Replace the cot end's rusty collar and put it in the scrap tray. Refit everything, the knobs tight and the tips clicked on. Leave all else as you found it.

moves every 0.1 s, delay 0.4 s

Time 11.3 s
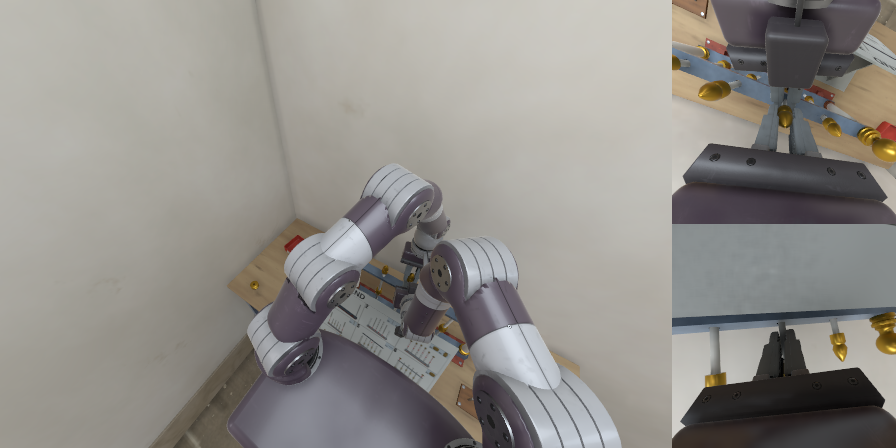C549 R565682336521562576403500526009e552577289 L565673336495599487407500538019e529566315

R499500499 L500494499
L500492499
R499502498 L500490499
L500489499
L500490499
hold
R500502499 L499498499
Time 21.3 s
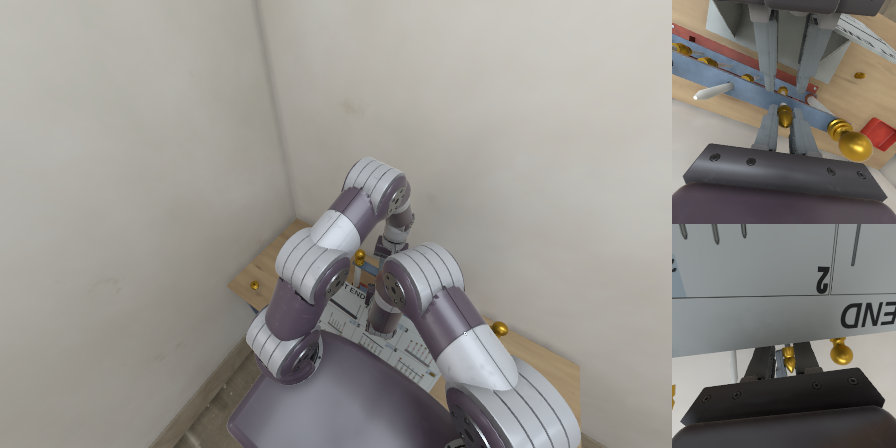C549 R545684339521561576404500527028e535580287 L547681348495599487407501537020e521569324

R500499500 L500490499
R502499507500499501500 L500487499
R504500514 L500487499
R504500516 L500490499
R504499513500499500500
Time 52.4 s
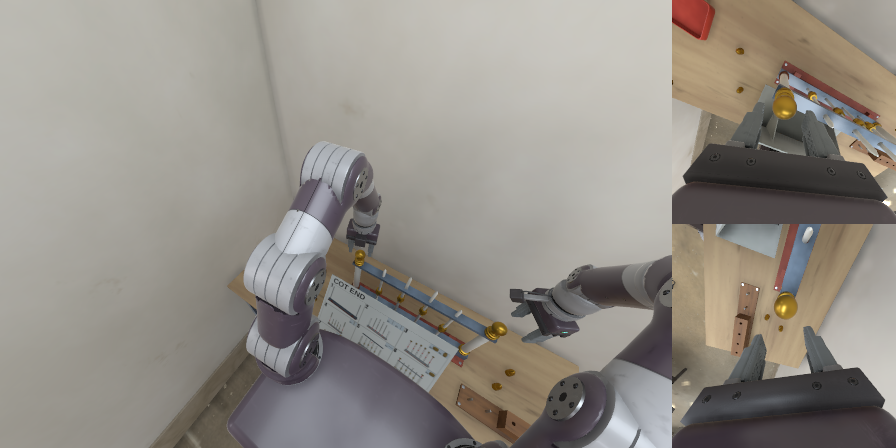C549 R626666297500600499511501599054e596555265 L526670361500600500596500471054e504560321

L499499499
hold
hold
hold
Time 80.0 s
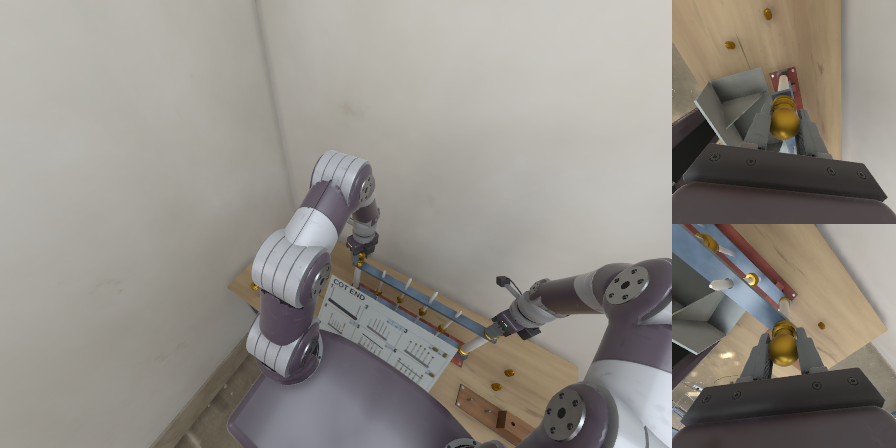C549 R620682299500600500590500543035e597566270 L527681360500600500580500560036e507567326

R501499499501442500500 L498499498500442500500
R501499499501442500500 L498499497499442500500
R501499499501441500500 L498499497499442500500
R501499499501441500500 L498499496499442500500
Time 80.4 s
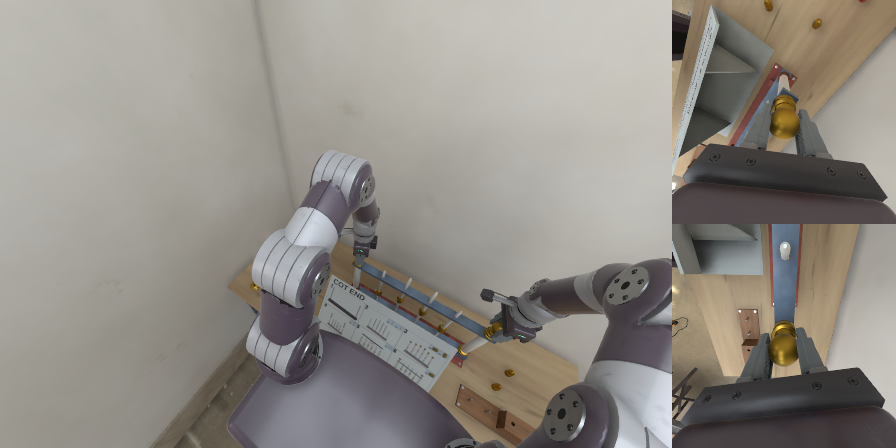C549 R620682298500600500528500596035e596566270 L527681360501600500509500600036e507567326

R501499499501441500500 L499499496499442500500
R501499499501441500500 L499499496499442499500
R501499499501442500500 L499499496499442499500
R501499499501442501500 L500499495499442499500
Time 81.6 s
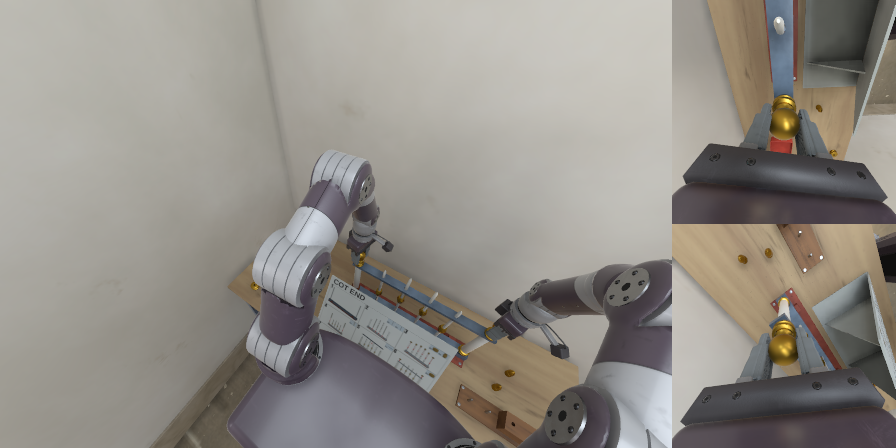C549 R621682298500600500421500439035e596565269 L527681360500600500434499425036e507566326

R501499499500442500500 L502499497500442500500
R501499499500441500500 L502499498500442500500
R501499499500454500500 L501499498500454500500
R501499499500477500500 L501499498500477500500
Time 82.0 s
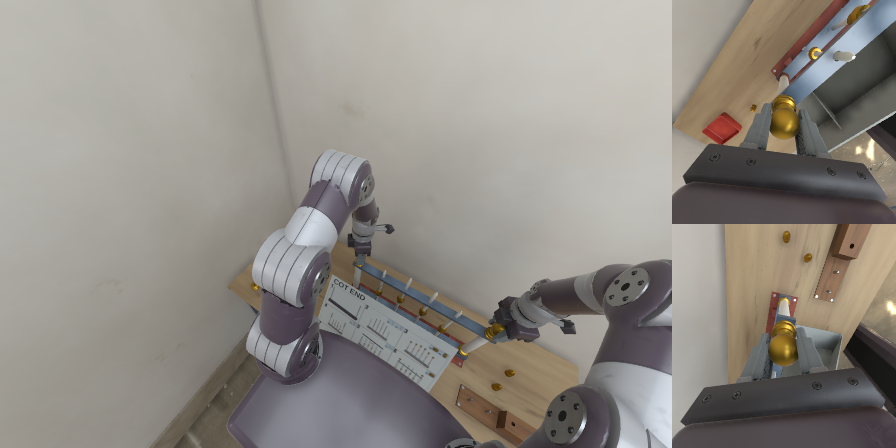C549 R621682299500600500492500400035e596566270 L527681360500600500512500401036e507566326

L501499499500493500500
R501499498500499500500
hold
hold
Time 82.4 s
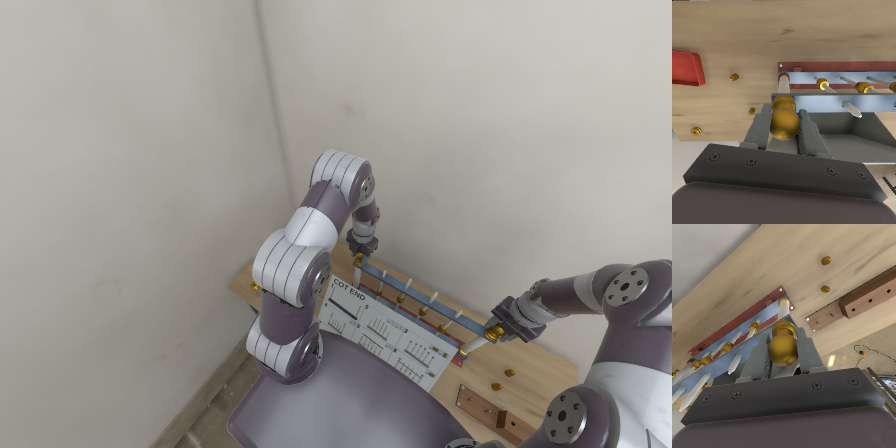C549 R621682299500600500559500419035e596566270 L527681360500600500574500432036e507566326

R501499498500501500512 L501499499500501500511
hold
hold
hold
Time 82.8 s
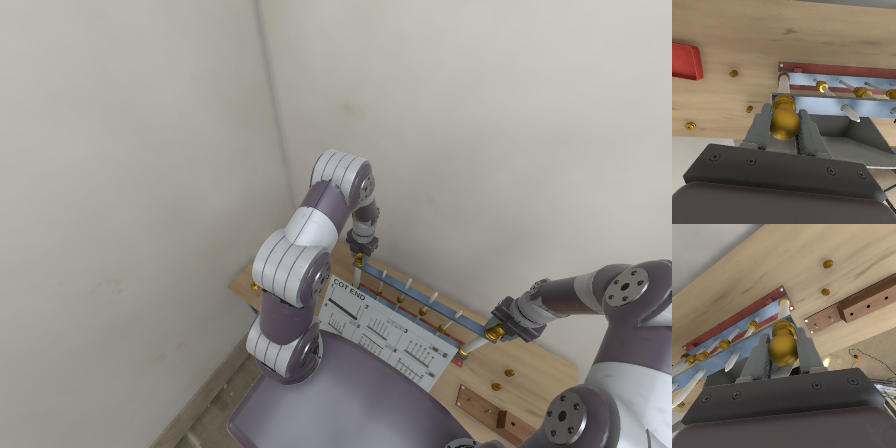C549 R621682299500600500561500421035e596566270 L527681360500600500575500434036e507566326

R499499499500513500500 L499499499500513500500
R499499500500535500500 L499499499500535500500
R499499500500551500500 L499499499501551500500
R499500499500557500500 L500500499501557500500
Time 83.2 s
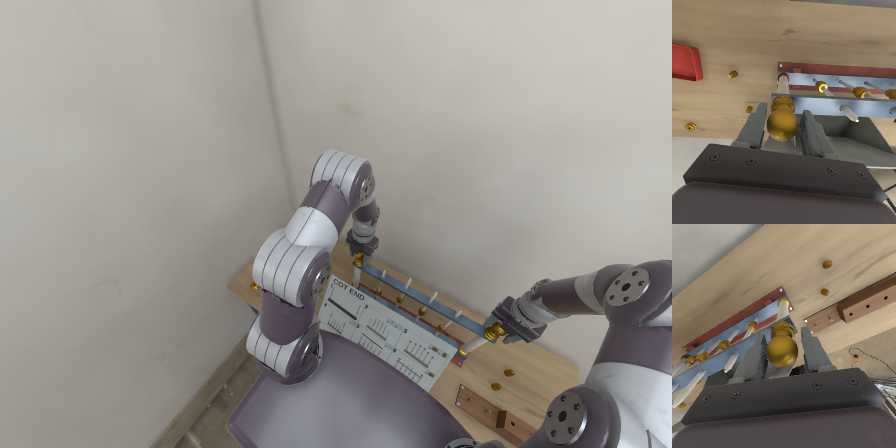C549 R621682299500600500561500420047e596566270 L527681360500600500575500434047e507566326

R499500499500558500500 L500500499500558500500
R500499499500558500500 L499499499500558500500
R500499499500558500500 L499499499500558500500
R499499499500558500500 L499499499500558500500
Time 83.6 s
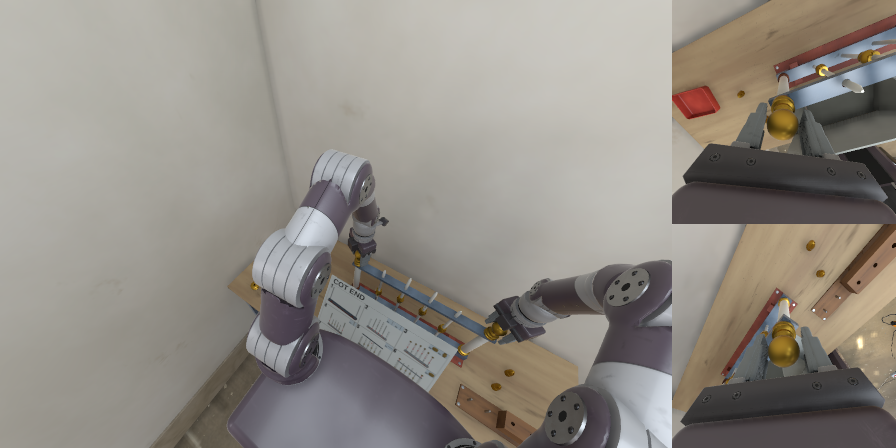C549 R621682299500600500513500401047e596566270 L527681360500600500532500405047e507566326

R499499499500558500500 L499499499500558500500
R499499499500558500500 L499499499500558500500
R499499499500558500500 L499499499500558500500
R499499499500558501500 L500499499500558500500
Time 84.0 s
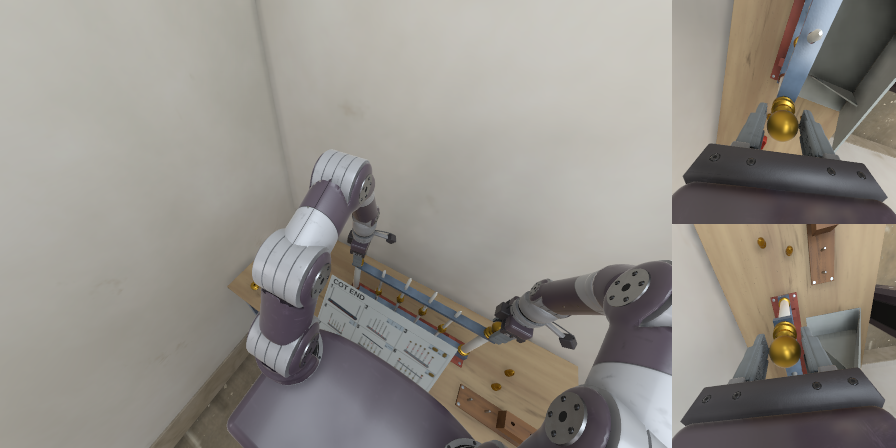C549 R621682299500600501435501424047e596566270 L527681360500600500450500413047e507566326

R500499499500558501500 L500499499501558500500
R500500499499558500500 L500500499501558500500
R500500499499558500500 L499500499500558500500
R499499499500557500500 L499499499500557501500
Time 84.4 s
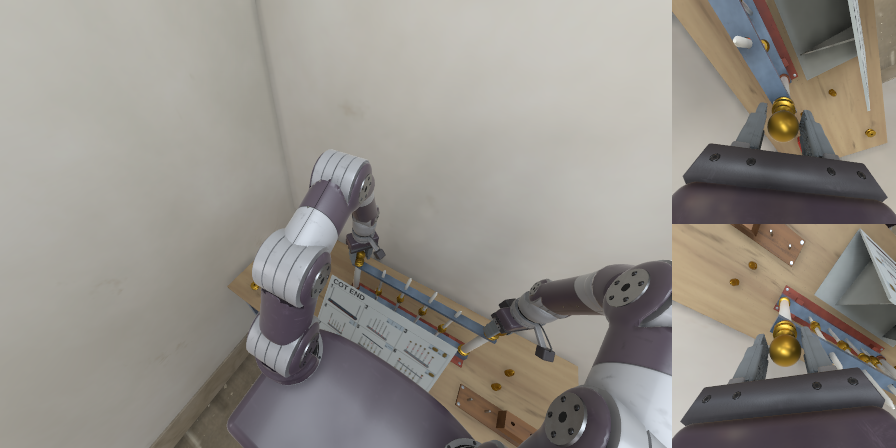C549 R621682299500600501400500498047e596566270 L527681360500600500402500479047e507566326

R499499499500557500500 L499499500501557500500
R499499499500558500500 L499499499501558500500
R499499499500558500500 L499499499500558500500
R499499499500558500500 L500499499500558501500
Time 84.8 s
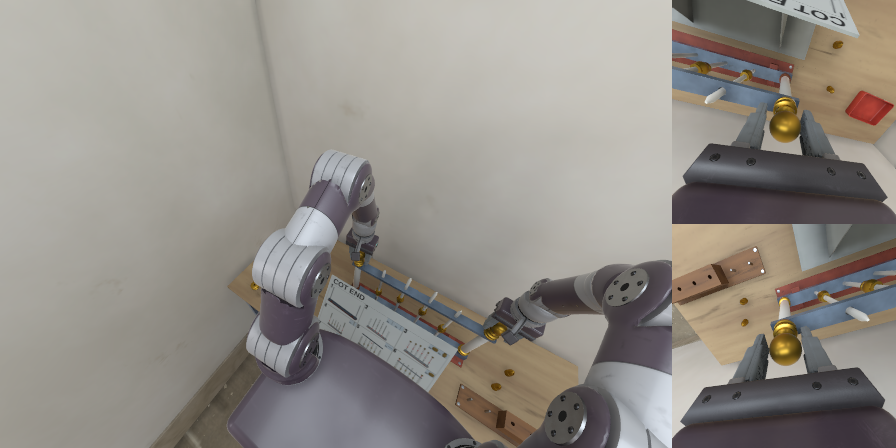C549 R621682299500600500431500573047e596566270 L527681360500600499419501558047e507566326

R499499499500558500500 L500499499501558500500
R500499500500558500500 L500499499501558500500
R500499499500558500500 L499499499500558500500
R499500499500558500500 L499500499500558500500
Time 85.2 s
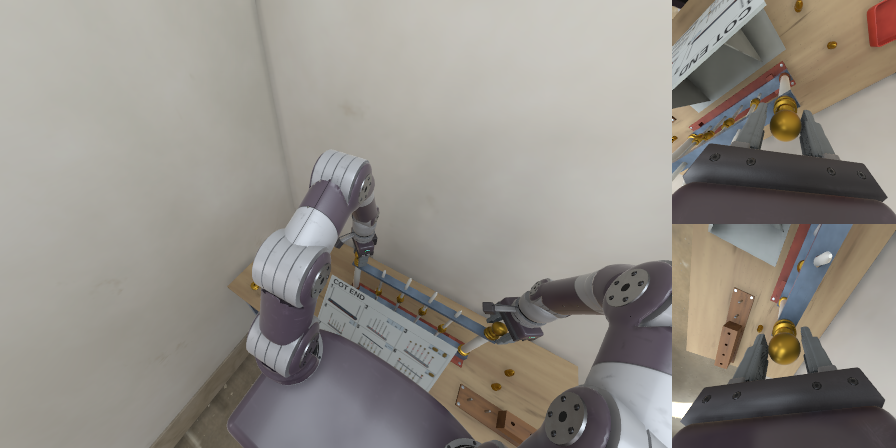C549 R621682299500600500508500600047e596566270 L527681360500600499488501599047e507566326

R499500499500558500500 L499500500501558500500
R499499499500558500500 L499499500501558500500
R500499499499558499500 L499499499500558500500
R499499499499558500500 L500499499500558500500
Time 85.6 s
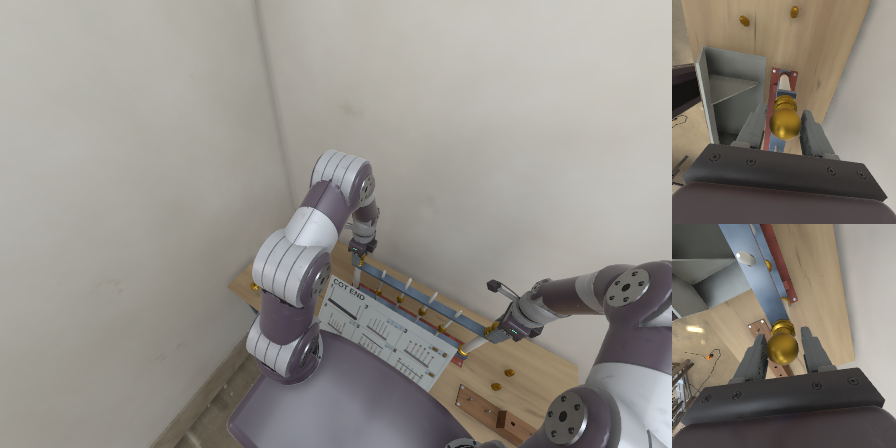C549 R621682299500600500579500561047e596566270 L527681360500600499566500575047e507566326

R499499500500545500500 L500499499501545500500
R500499499500523500500 L500499499501523500500
L499499499500507500500
hold
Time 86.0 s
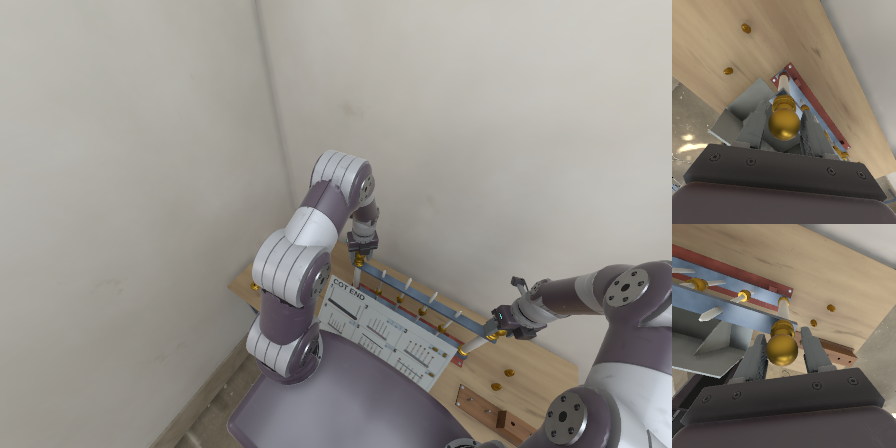C549 R621682299500600500598500482047e596566270 L527681360500600499600500501047e507566326

R499499499500500500460 L499499499500499500460
R499499499500500500460 L499499499500499500460
R501499498500500499465 L500499499500500500460
L500499499500500500490
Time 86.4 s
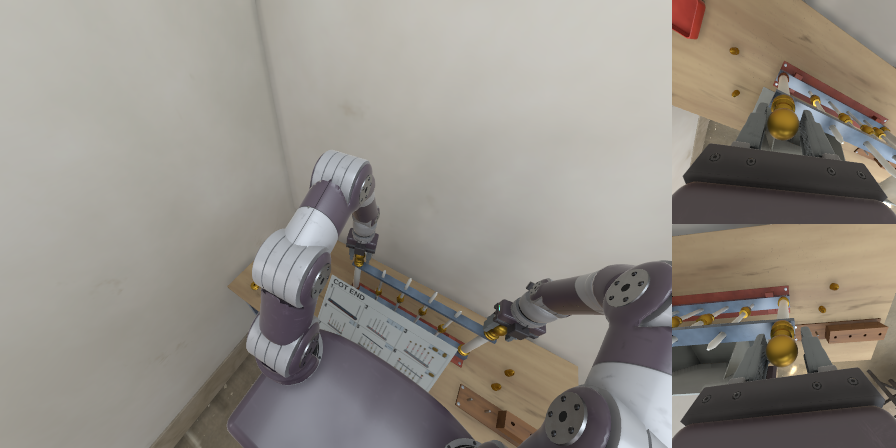C549 R621682299500600500588500453047e596566270 L527681360500600500595500470047e507566326

R501499498500487500500 L500499499500487500490
R501499498500465500500 L500499499500465500490
R501499498501448500500 L500499499500449500500
R501499498501443500500 L500499499500443500500
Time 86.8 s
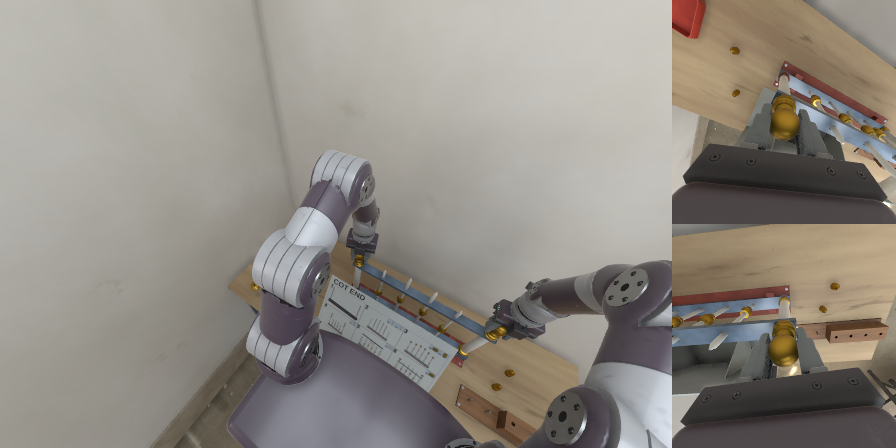C549 R621682299500600500588500453035e596566270 L527681360500600500596500470035e507566326

R501499498501441500500 L500499499500442500500
R501499498500441500500 L500499499500441500500
R501499498500441500500 L499499499500442500500
R502499498500441500500 L499499498500442499500
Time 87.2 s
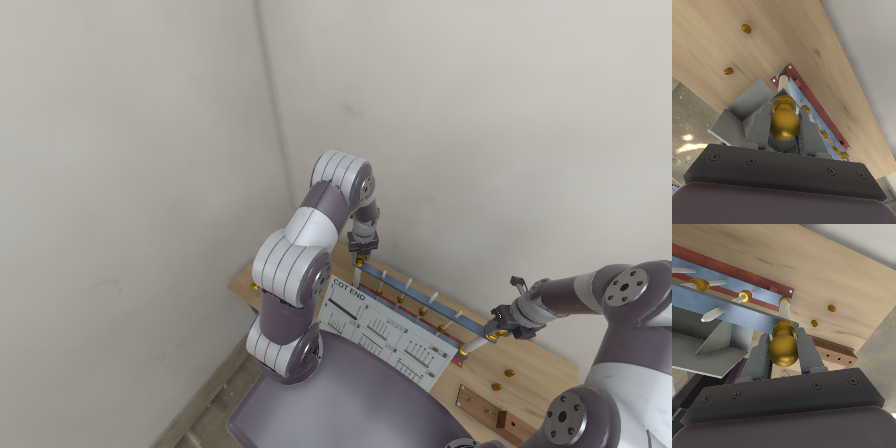C549 R621682299500600500600500503035e596566270 L527681360500600500598500522035e507566326

R502499498500441500500 L499499498500442499500
R502499498501442500500 L499499498500442500500
R502499498501441500500 L499499498500442500500
R502499498500441500500 L499499497499441500500
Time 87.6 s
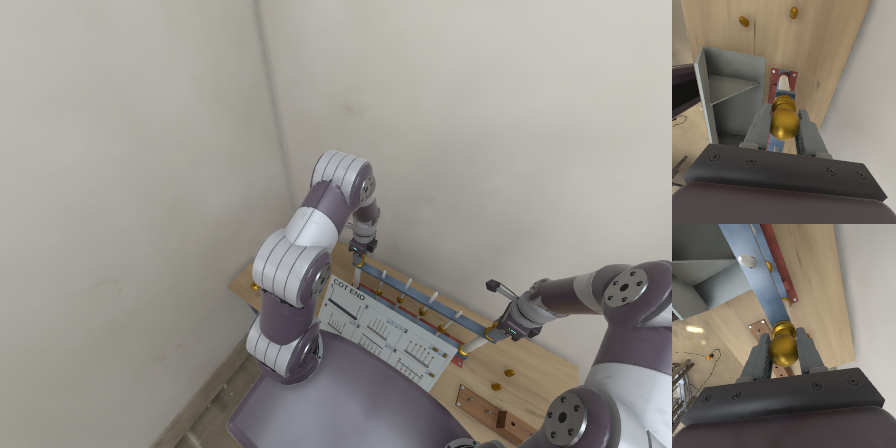C549 R620682299500600500565500576035e596566269 L527681360500600500549500587035e507566326

R502499499501441500500 L499499497499441500500
R502499499501441500500 L499499497499442500500
R502499499501441500500 L499499496499443500500
R502499499501441500500 L499499496499442499500
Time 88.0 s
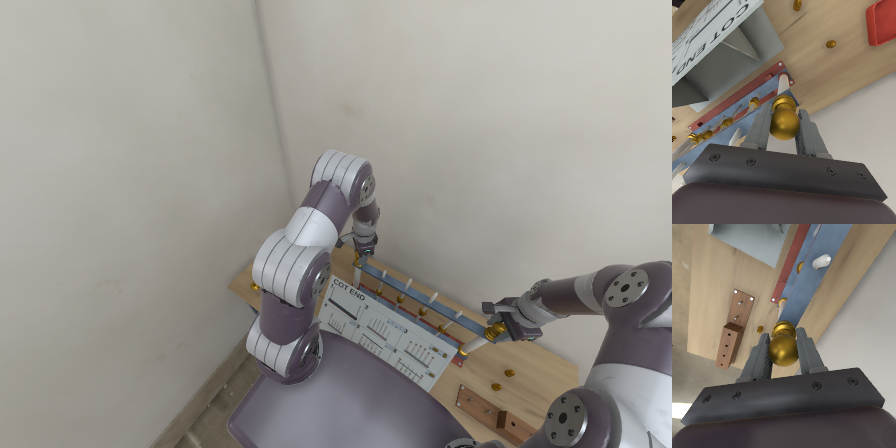C549 R620682298500600500487500599035e596566269 L527681360500600500468500595035e507566326

R502499499501441500500 L499499496499442499500
R501499499501441500500 L500499496499442499500
R501499499501441500500 L500499496499442499500
R501499499501442501500 L500499496500442499500
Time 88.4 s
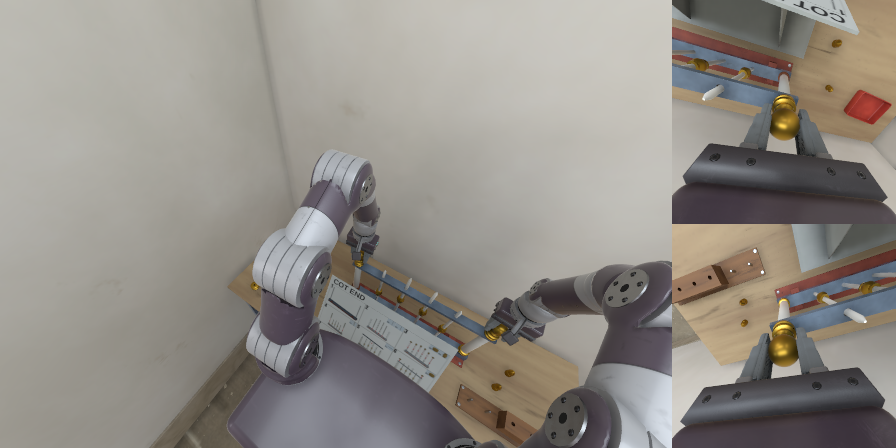C549 R621682298500600500418500557035e596566269 L527681361500600500408499540035e508566326

R501499499501442501500 L501499496500442499500
R501499499501442501500 L501499496500442499500
R501499499500442500500 L501499496500442499500
R501499499500442500500 L501499497500442499500
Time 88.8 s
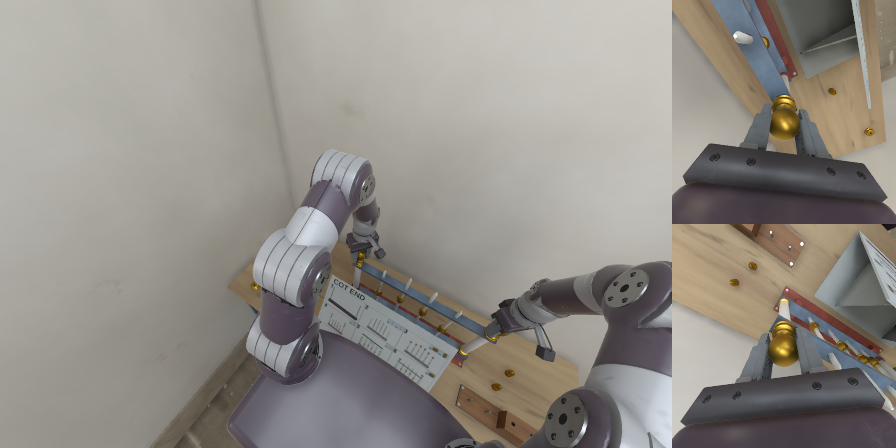C549 R621682298500600500403500476035e596566269 L527681361499600500409499458035e507566326

R501499499500441500500 L501499497500442499500
R501499499500442500500 L501499497500441500500
R500499499500442500500 L501499498500442500500
R500499499500442500500 L501499498500442500500
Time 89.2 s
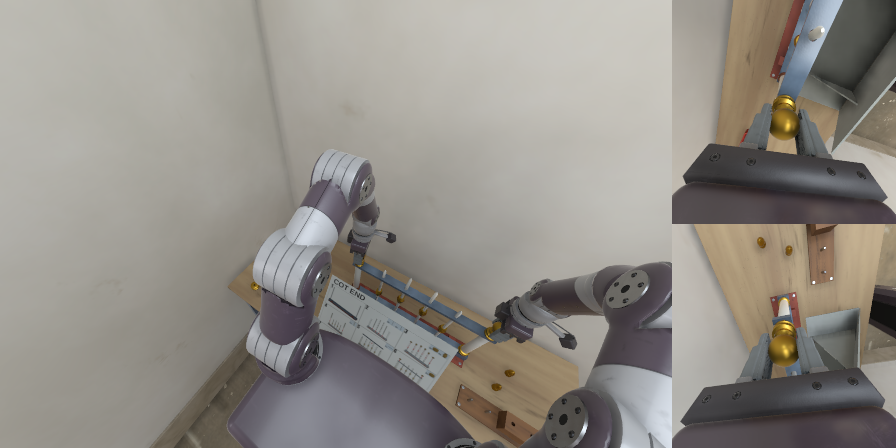C549 R621681298500600500452500412035e596566269 L527681360500600499470499405035e507566326

R500498498500454500500 L501498498500455499500
R500495498501476500500 L501495498500477500500
R500494498 L501494498500493500500
R500496498500500500500
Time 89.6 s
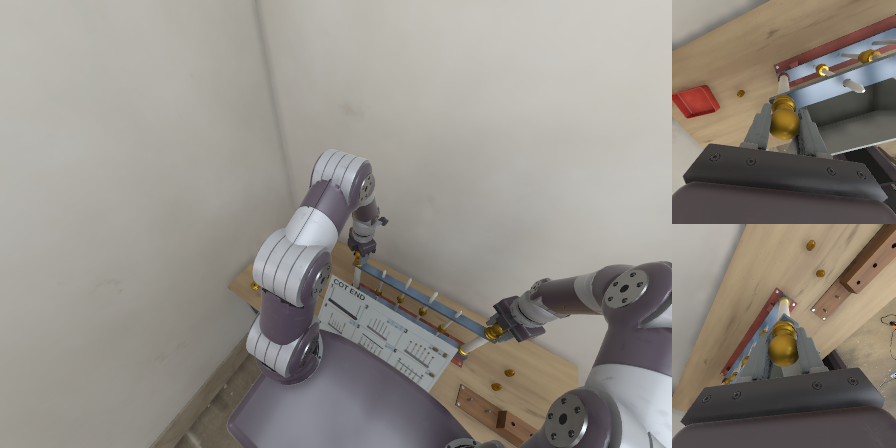C549 R621681299500600500533500406035e596566269 L527681360500600500551500414035e507566326

hold
hold
L499499500
hold
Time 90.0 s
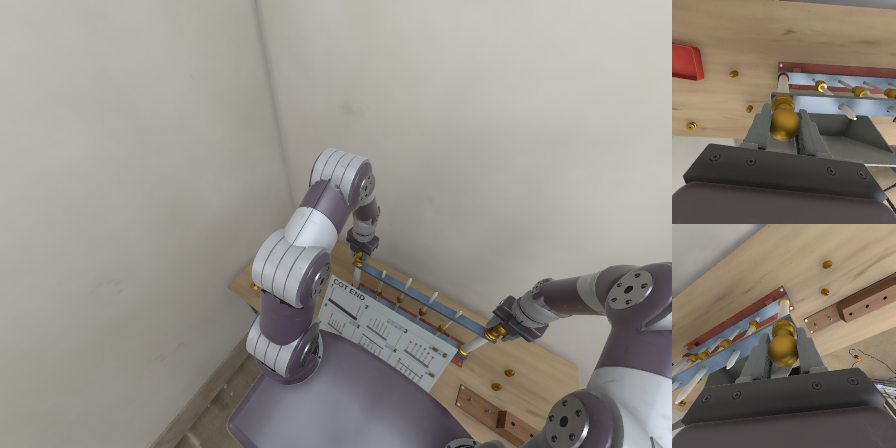C549 R621680299500600501561501421035e595565269 L527680360500600500575500434035e507565325

R500497499 L499497499
R501488499500501500500e495496494 L497488500500502500500e495496493
R504478498500503500500 L493479502500504500500
R517478494500509500500 L479484510500505500500
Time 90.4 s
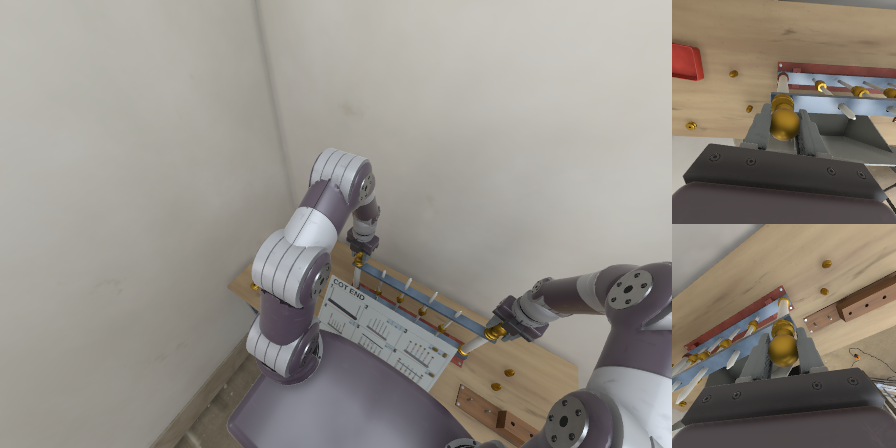C549 R621680298500600500561500420035e595565269 L527680360500600500575500434035e507565325

R532485491500514500500 L465495519500505500500
R542494490500518500500 L457508524500505500500
R545501490499518500500 L459516525501507501500
R539515491499517500500 L470529517501511501500
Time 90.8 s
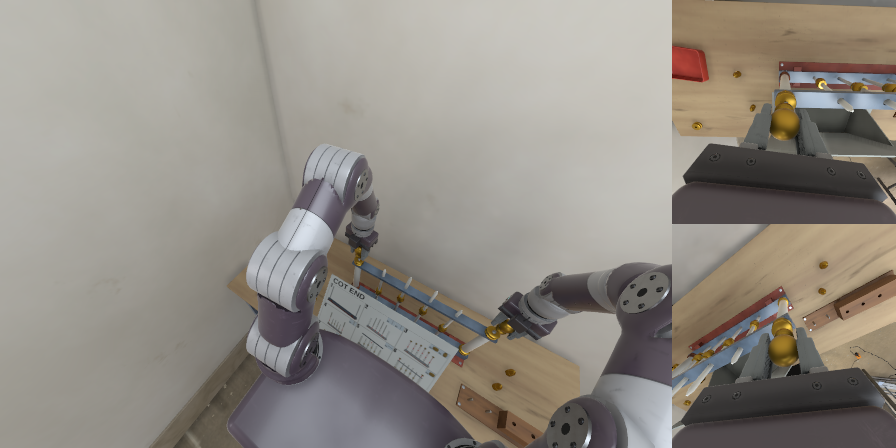C549 R622673298500600501558500419035e593562266 L525673361500600500573500431035e504562323

R530531492500514499500 L483540508501515501500
R517544494500511499500 L493546502501517500500
R506551497500509499500 L498547499501518500500
R499554499500508499500 L499546499501519500500
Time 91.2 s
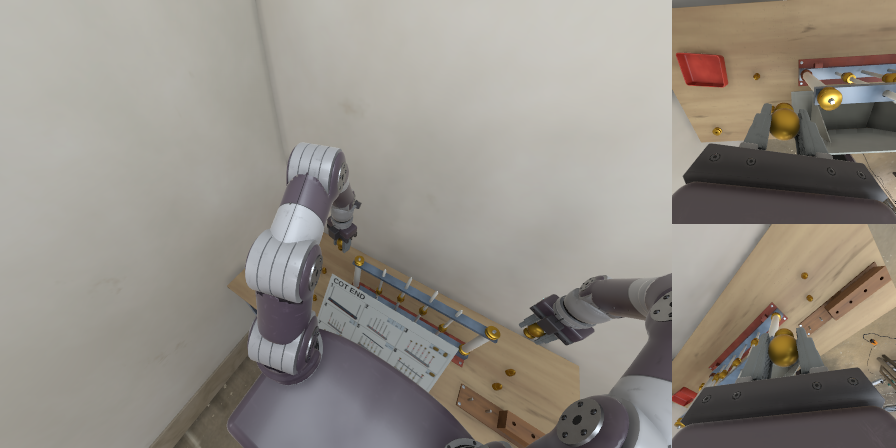C549 R639672294499600500536501407035e601563263 L509677371500600500566499425035e497564329

R498554499501508499500 L499546499501519500500
R498554499501508499500 L499546499501519500500
R499554499500508499500 L499547498501519500500
R499554499500507499500 L500547498500519500500
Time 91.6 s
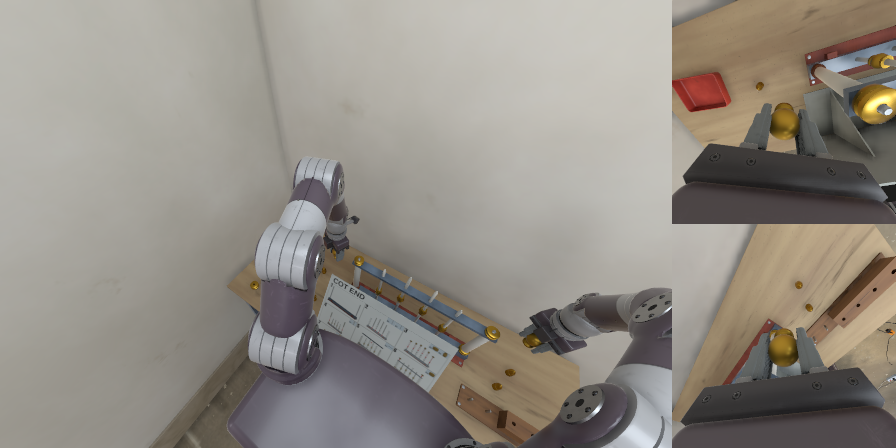C549 R645690293499600500521500402035e611576266 L506696372500600500546500411035e496577338

R498554499501507499500 L500547498500519500500
R498553499501508499500 L500546499501519500500
R497551498500508499500 L501544500501518500500
R496544495500507499500 L503539502501516500500
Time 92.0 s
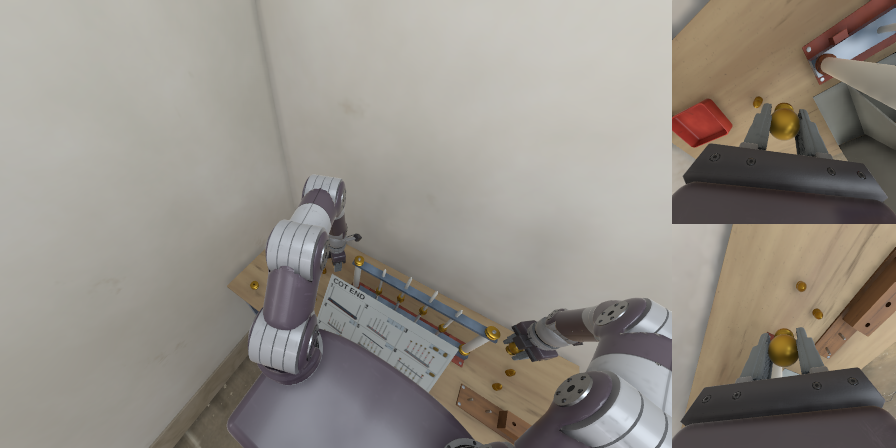C549 R645713293499600500510500400035e617593270 L506716372500600500520500402035e498592345

R494535493501505500500 L504532504501512499500
R495523493501503500500 L503522505501507499500
R496515495 L502514503
R497509496 L502508502
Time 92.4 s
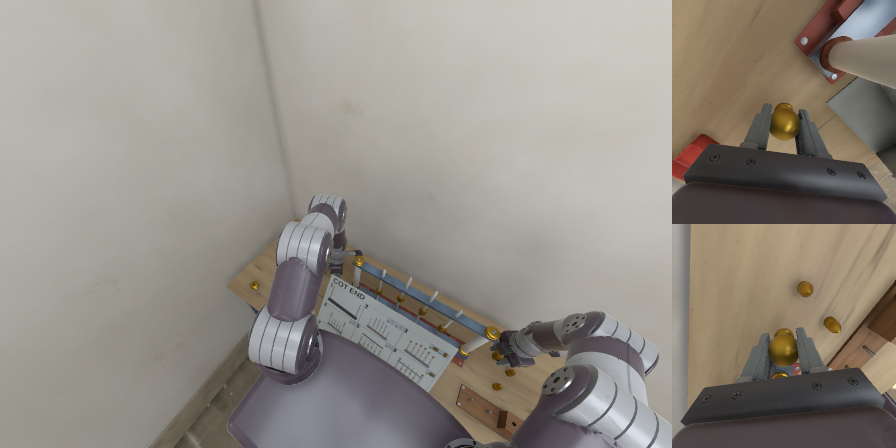C549 R645735292500600500499500400035e619613273 L506735373499600499494499400035e499610349

R498507497500500499523 L501507501500500500523
R499503498
hold
hold
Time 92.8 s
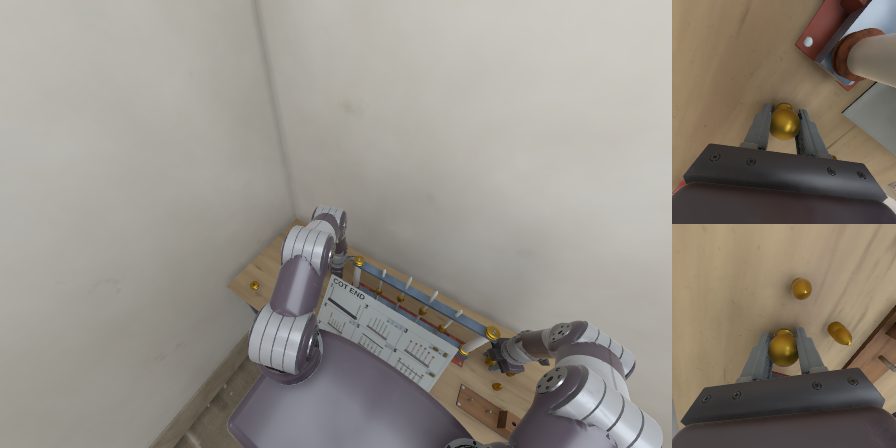C549 R643744290499600500495500400035e620623272 L508744375500600500486500401035e500621349

L500499499
hold
hold
hold
R499490499 L501487501
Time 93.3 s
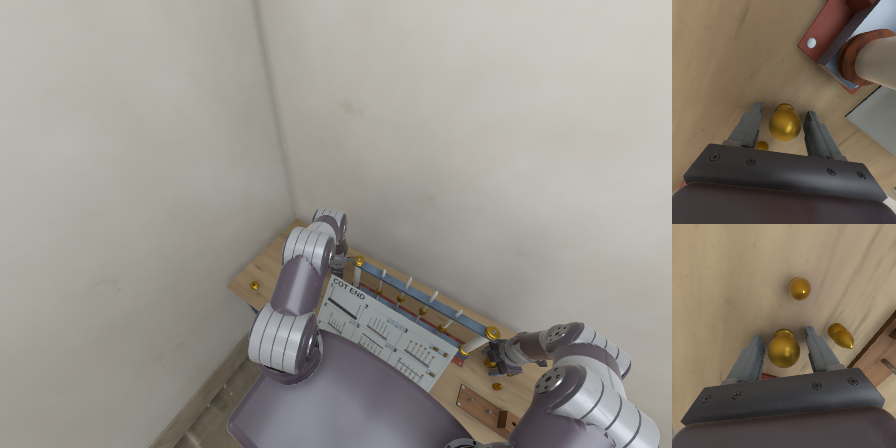C549 R643746290500600500495500400058e619625272 L508745375500600500486500401058e500623349

R499481499 L502473503500501500500
R500473500 L503462505500504500500
R499470499500502501500 L503457505500508500495
R500465499500503501500 L503454505500513500500
R500462499500504500496 L502454504500517500500
R499460499500505500500 L501455502499519500500
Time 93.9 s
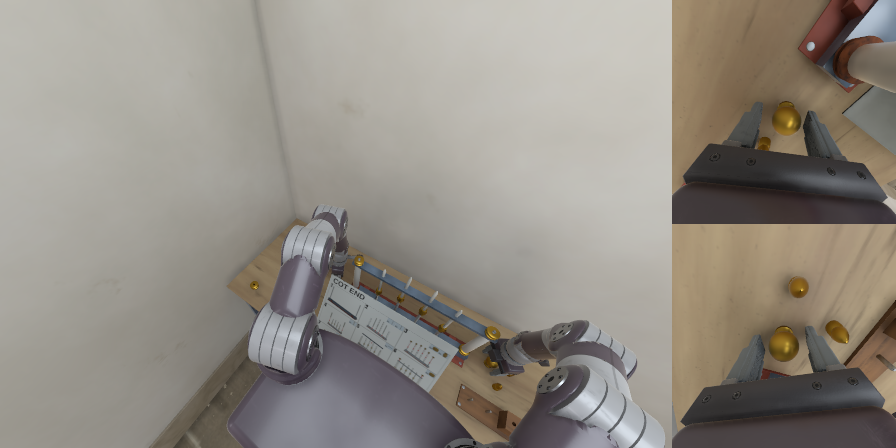C549 R643742289500600500495500400058e619621272 L509740376500600500485500401058e500618349

R499460499500507500500 L500454500499519500500
R499460500499508501500 L499453499499520501500
R499459500499507501500 L499453499500520501500
R498459500500507500500 L500453500500520500500
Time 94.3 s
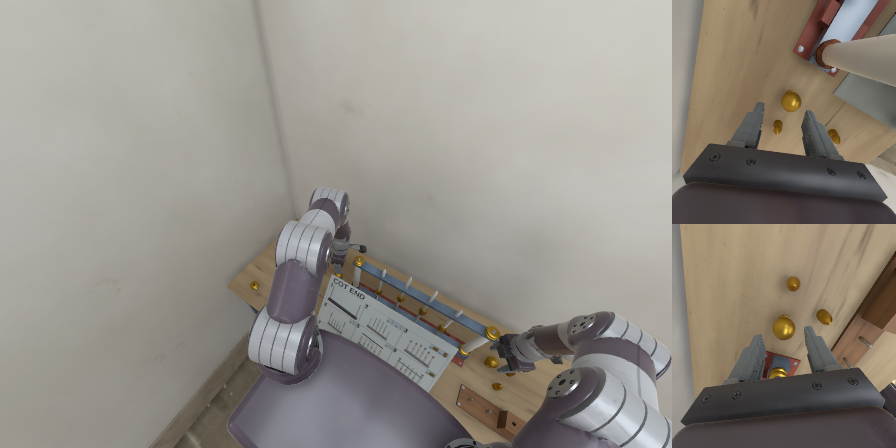C549 R643728289500600501491501400054e619608271 L510722378500600501468501405053e500602348

R497459500500507500500 L500454500499520500500
R496460501500507501500 L499453499499519500500
R495460502500506501500 L500454498499519500500
R491461503500505500500 L504459495500520500500
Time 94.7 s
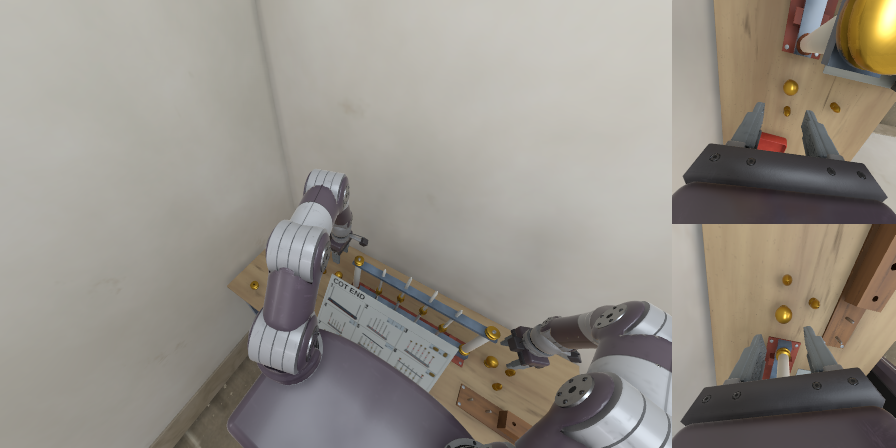C549 R643711290500600500481500402054e616593269 L510703378500600501443500418053e499586343

R487463504499504500500 L508468489499520500500
R481468506 L513480484499520500500
R476473509 L517490481500519500500
R472481511 L519496479500519500500
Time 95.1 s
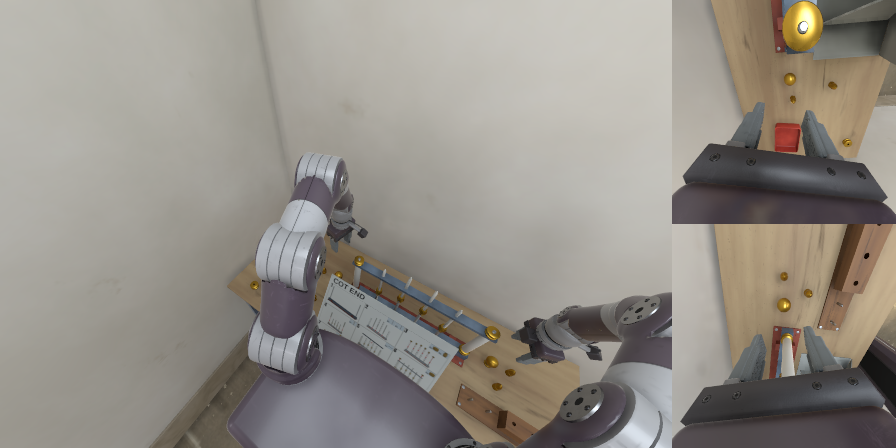C549 R641695290500600501472501404054e611579266 L510684378500600500423501436053e497572336

R470488512500499501500 L519498478500519500500
R471497510 L518500478500520500500
R475505509500499501500 L517502478499520500500
R484511506 L515510482499519500500
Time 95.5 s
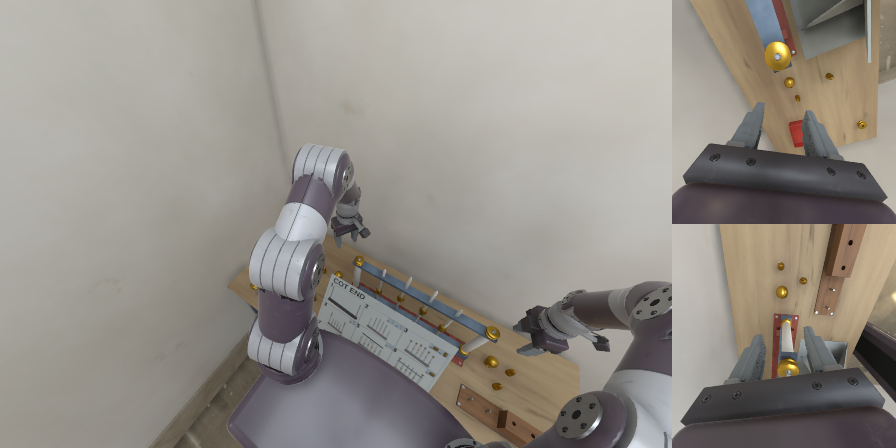C549 R634681293501600500468500405054e603568265 L516675373500600500408500461053e499565330

R491514503 L512518486500517500500
R497514501 L507524491500510500500
R499512500 L502523496
R499509499 L499518499
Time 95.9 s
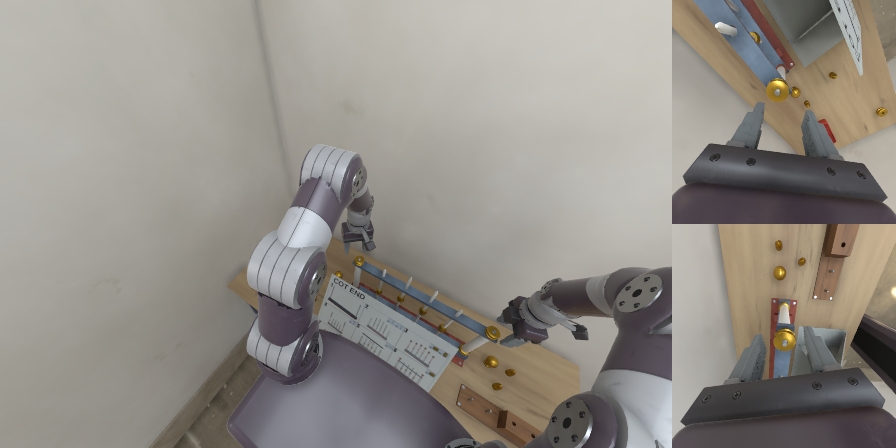C549 R623679298500600500469500405054e596565268 L523675364500600500401500489053e504563325

R499507499 L499511499
L499504499
hold
hold
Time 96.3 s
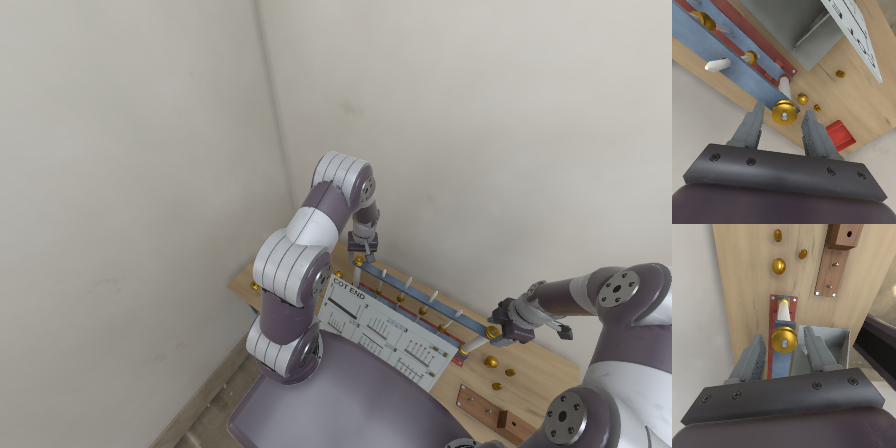C549 R621685299499600500469500405054e597569271 L527684360500600500400500505053e508568327

R499499499500499499460 L500499499500500500460
R499499499500499499460 L500500500500500500460
R499499499500500500460 L499500500500500500460
L499499499500500500490
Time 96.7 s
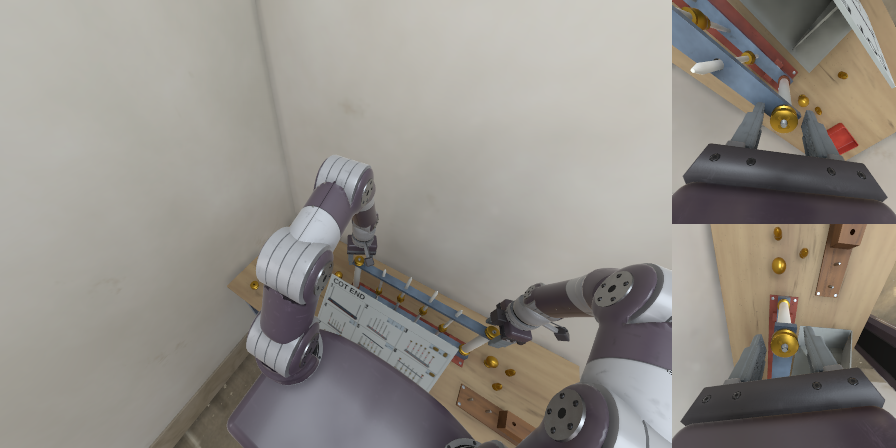C549 R621687299500600500469500405054e597570271 L527687360500600500400500504053e508570328

L499499499500500500490
L499499499500500500490
hold
hold
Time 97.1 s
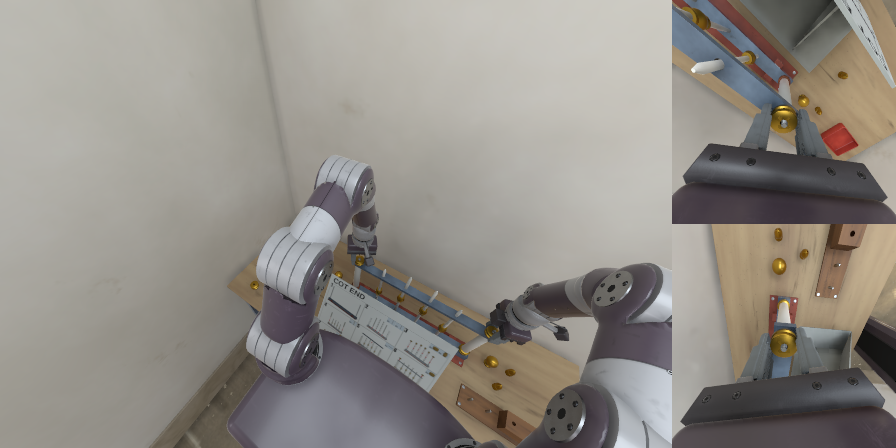C549 R621687299500600500470500405034e597570272 L527687360500600500400500504035e508570329

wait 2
R500487499 L500487499
R502475499501501500500 L499473501500501500500
R512467500501506500500 L493463507500505500500
R525469502500511500500 L485464515501509499500
R537487504499514500500 L476487524501511500500
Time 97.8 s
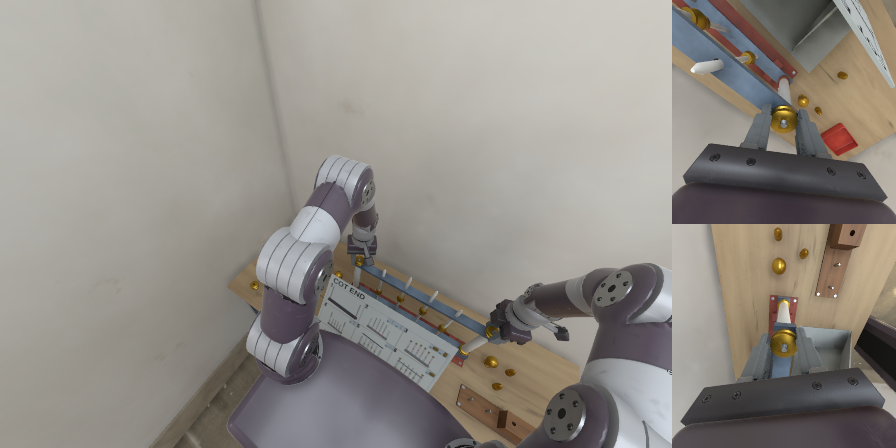C549 R620687298500600500470500405034e597570271 L526687360500600499400500504035e508570328

R542510506499515500500 L469514530500511501500
R537532506500515499500 L468536525500511501500
R528544504500514499500 L470545513501513500500
R520551501501513499500 L472550500501515500500
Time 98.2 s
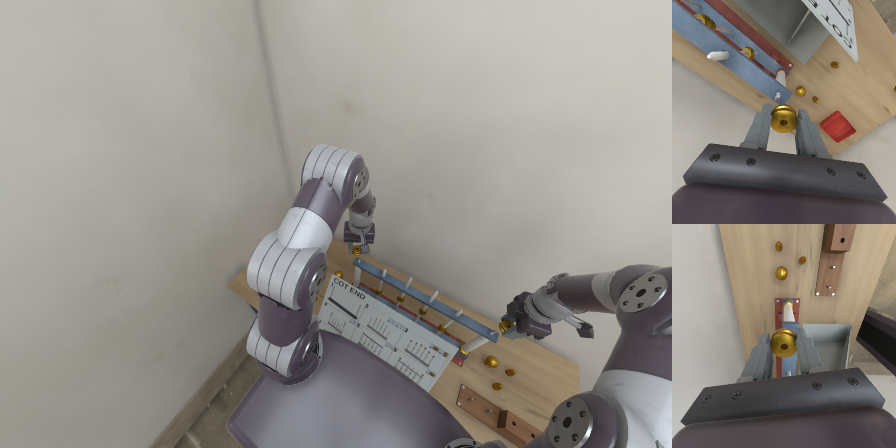C549 R628675300500600501460500408034e597564267 L523673365501600500401501513035e504563325

R516552500501512499500 L474551493501516500500
R514553500501511499500 L477552488501517501500
R514554501500511499500 L480553486501518501500
R514555501500511499500 L481553485501519500500
